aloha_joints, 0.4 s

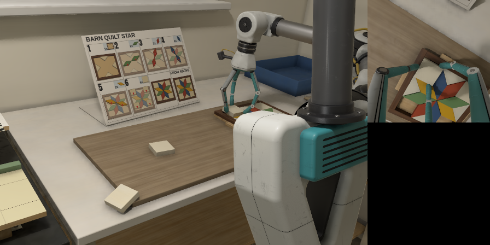R joints 117 60 -101 73 -83 89 -79, 662 -404 834, 5 3 -100, 3 -100 -3, 61, tips 0 -34 199, 33 19 200, -33 19 199. Torso joints 179. Base. Camera -221 446 1316, 74 -53 -41, -56 -83 7
[2.041, 1.047, -1.767, 1.278, -1.445, 1.556, -1.378, 0.35, 0.000, -0.034, 0.199, 0.033, 0.019, 0.200, -0.033, 0.019, 0.199, 0.179, 0.000, 0.000, 0.000]

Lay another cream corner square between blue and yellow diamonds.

[2.045, 0.983, -1.791, 1.233, -1.475, 1.610, -1.364, 0.27, 0.000, -0.033, 0.199, 0.028, 0.016, 0.199, -0.029, 0.018, 0.199, 0.179, 0.000, 0.000, 0.000]
